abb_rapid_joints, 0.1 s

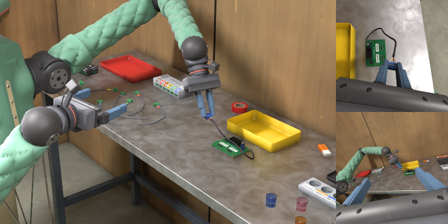R joints 64 26 -31 104 -59 65 -26, 714 13 321, -19 98 -7, 98 18 -10, 110. L joints -5 111 11 123 -78 53 16, 663 458 125, 47 -18 -86, -37 -93 -1, 19. Torso joints 472. Camera 1746 -749 888, -66 62 -43, 69 72 -1
T_ROB_R: MoveAbsJ [64.5,25.8,-31.3,103.9,-59.0,64.8,-25.6], vmax, fine, tool0;
T_ROB_R: g_MoveTo 110.0;
T_ROB_L: MoveAbsJ [-5.4,111.4,10.7,122.6,-78.4,52.9,15.6], vmax, fine, tool0;
T_ROB_L: g_MoveTo 19.5;
Set_torso [472.0];

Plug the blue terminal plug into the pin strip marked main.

T_ROB_L: MoveAbsJ [-7.9,109.1,13.6,119.9,-72.9,54.4,1.6], vmax, fine, tool0;
T_ROB_L: g_MoveTo 0.3;
